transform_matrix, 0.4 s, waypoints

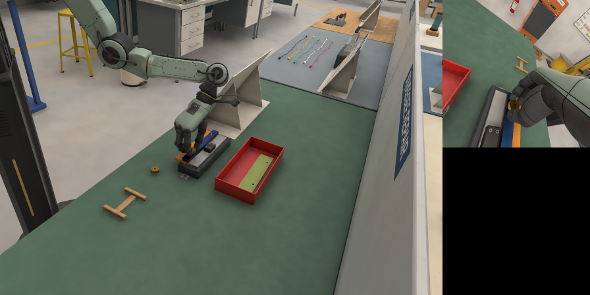R 444 -352 76, 0 0 -100, -92 -39 0, 20, tips 20 35 149, 31 74 151, 8 74 150, -13 52 67. Base. Camera 118 -1179 712, 38 72 -57, 91 -41 10
matrix: 0.392 -0.920 0.001 0.444 -0.920 -0.392 0.001 -0.352 -0.001 -0.001 -1.000 0.076; gripper: 0.020; thumb: 0.020 0.035 0.149; index: 0.031 0.074 0.151; middle: 0.008 0.074 0.150; ring: -0.013 0.052 0.067
base: 0.000 0.000 0.000

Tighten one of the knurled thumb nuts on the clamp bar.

matrix: 0.719 -0.694 0.000 0.445 -0.694 -0.719 0.003 -0.352 -0.002 -0.002 -1.000 0.076; gripper: 0.025; thumb: 0.019 0.032 0.149; index: 0.031 0.076 0.151; middle: 0.008 0.077 0.150
